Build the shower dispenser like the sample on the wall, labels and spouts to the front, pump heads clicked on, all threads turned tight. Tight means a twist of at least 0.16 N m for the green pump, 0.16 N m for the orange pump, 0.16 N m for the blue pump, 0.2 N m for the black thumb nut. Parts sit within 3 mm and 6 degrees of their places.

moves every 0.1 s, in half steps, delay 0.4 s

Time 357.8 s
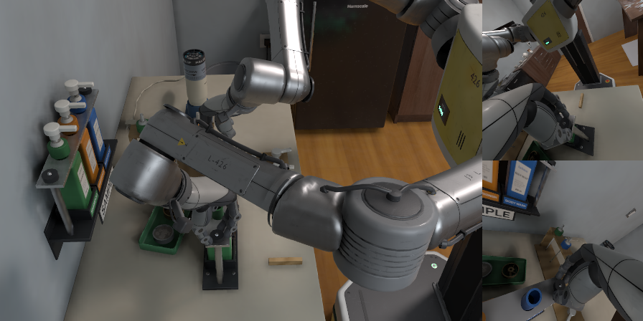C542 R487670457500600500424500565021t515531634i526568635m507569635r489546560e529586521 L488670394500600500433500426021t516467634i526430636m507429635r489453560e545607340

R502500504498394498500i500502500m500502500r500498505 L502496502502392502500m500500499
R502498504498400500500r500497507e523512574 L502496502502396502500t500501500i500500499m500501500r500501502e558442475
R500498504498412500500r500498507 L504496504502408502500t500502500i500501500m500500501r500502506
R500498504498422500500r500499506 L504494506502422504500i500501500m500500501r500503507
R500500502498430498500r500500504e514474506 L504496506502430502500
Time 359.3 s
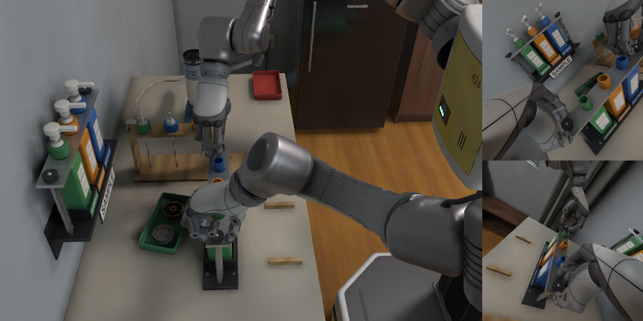C542 R486670457499600501493501400029t515528634i526573635m507573635r489543571e534594551 L488670394500600500600500492029t515472634i525427635m507426636r489456571e566593323

R504500502502390498500 L504498504498390498500
R504498502502390500500e472526378 L504498502498390498500
R504500502504402500500 L504498502498402498500
R504500500504428500500 L504498504498430498500
R502500502504456500500 L506500504498458498500e475500542
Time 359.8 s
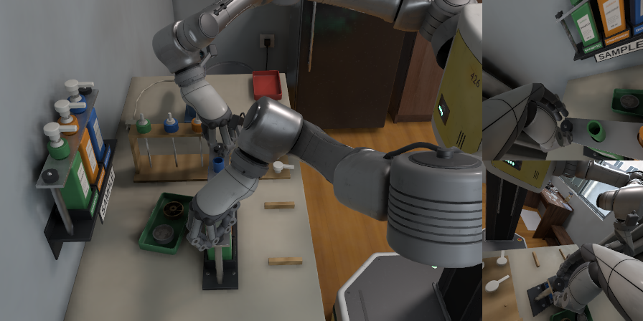C542 R486670457500600499577500436029t515528634i526573635m507573635r489543571e525611533 L488670394499600501566500575029t515472634i525427635m507426636r489456571e550590340

L506498504498482498500
L504498504
hold
hold
R504500502t500502500i500497500m500497500 L502498500500502498500t501497500i500503500m500504500
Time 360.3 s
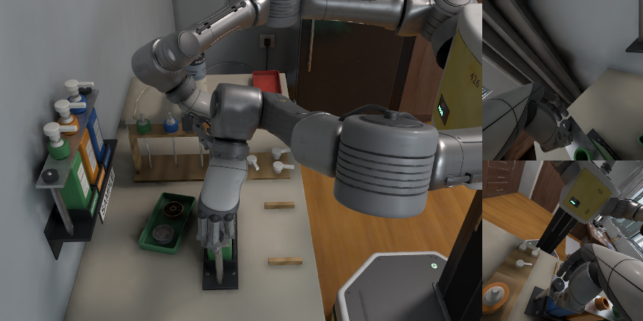C542 R486670457500600499599500486029t515528634i526573635m507573635r489543571e522613517 L488670394499600500517500599029t515472634i525427635m507426636r489456571e542589352

R504500502502504502500t501503500i500496500m500496500 L502498502500504498500t501495500i500505500m500506500
R504500502502510502500i500496500m500495500 L502496502500508500500t501495500i500505500
R504498502500516500500t500503500i500495500m500495500 L502498502500514500500t501496500i500505500m500505500
R504498502500532500500i500496500m500496500e502500522 L504498500500532500500t500499499i500501499m500502499
R502498504500550500500t500499500i499500500m499500500 L504498500500552500500t500494498i500502499m500503498r500500499
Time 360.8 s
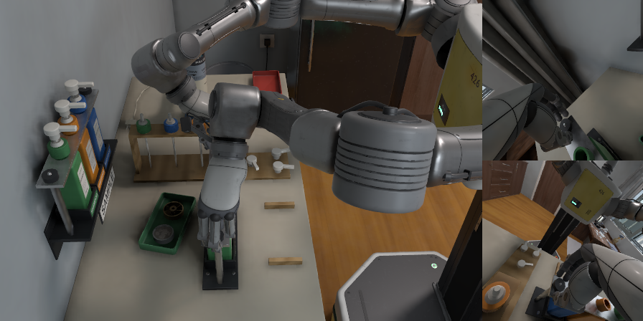C542 R487670457500600500599500485025t515530634i526571635m507571635r489543571e522613517 L488670394501600500518500598024t515470634i525430636m507430636r489456571e542589352

R502498504500576500500t500505499i499499499m500498499r500500499e509490568 L504498502502576500500t501490497i499503499m500504498r500500497
R502498504498598500500t501511497i499495498m500494497r500500497 L502498502502596500500t501488497i499505499m500505498
R502498504498608502500t501514496i499493498m500493497e527474604 L504498500500606500500t501487497m500506498r500500497e559512419
R502498504498610502500t501512497m500493497r500500497 L504498500500608502500t501486496i499505498m500507497r500500497
R502498504498610500500t501512497i499493498m499492497r500500497e539444585 L504498500502610502500t501486496r500500497e571516423
